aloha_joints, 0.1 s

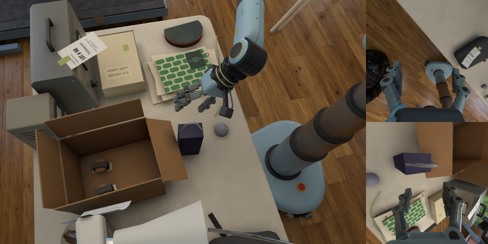R joints -29 39 129 2 -80 165, 308 -438 200, 39 -39 -83, 52 -65 55, 71. L joints 52 0 60 0 -112 0, 614 241 318, 0 0 -100, 0 -100 0, 104. Torso joints 586. Camera 630 -284 891, -36 -19 -91, -53 85 3
[0.902, 0.000, 1.055, 0.000, -1.952, 0.001, 1.00, -0.501, 0.682, 2.247, 0.033, -1.402, 2.885, 0.68, 0.586]

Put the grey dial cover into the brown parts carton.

[0.902, -0.001, 1.055, 0.000, -1.951, 0.001, 1.00, -0.551, 0.659, 2.206, 0.166, -1.344, 2.904, 0.68, 0.586]
